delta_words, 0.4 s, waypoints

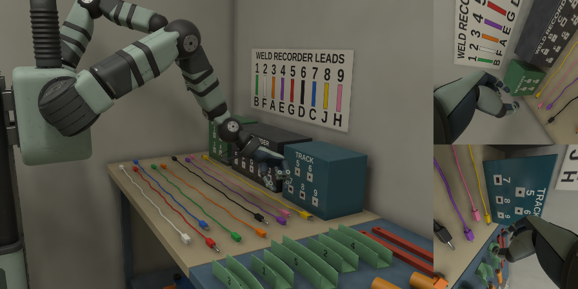R 168 368 1017, 28 77 -57, 89 0 45, 15, tips 13 19 104, 13 58 104, 5 37 62, -9 34 55. L -82 148 1462, -16 93 32, -90 0 -45, 15, tips 13 -19 104, 13 -58 104, 5 -36 62, -9 -34 55. Base. Camera 466, 0 24 97, 100 0 0

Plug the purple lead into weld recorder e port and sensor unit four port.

R right 1 down 32 away 1 open 9t500494501i500507501r500500501 L left 21 down 129 away 71 tipaway 9 tipleft 4 open 9t500506501i500493501r500500501 B500500500
